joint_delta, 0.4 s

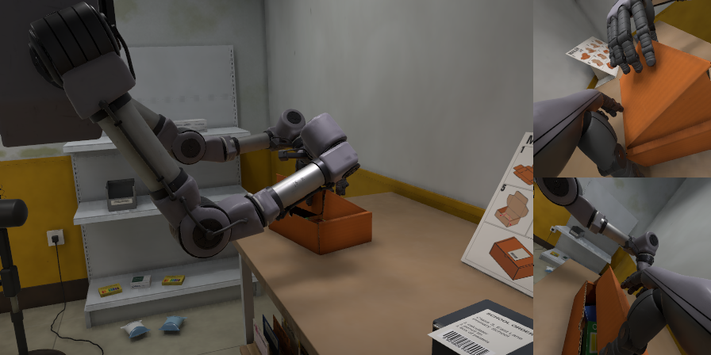R joints 23 -1 88 -129 85 120, 531 -18 134, 13 32 -94, 34 87 35, 96, tips 15 -9 123, 26 106 124, 5 106 126, -16 106 122, -39 101 104. L joints 45 4 49 -137 84 104, 635 91 84, 2 -7 -100, -28 96 -8, 96, tips 15 12 123, 26 -104 125, 5 -106 125, -16 -106 122, -40 -102 103. Torso joints 482. Base. Camera 7 -941 387, 40 89 -21, 91 -42 -5

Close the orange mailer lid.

R459501520498473498500t498502500i500500500m500500500r500501500l500502500 L497499501485505499491t500500500i499512503m500500500r500500500l500500500 B500500500
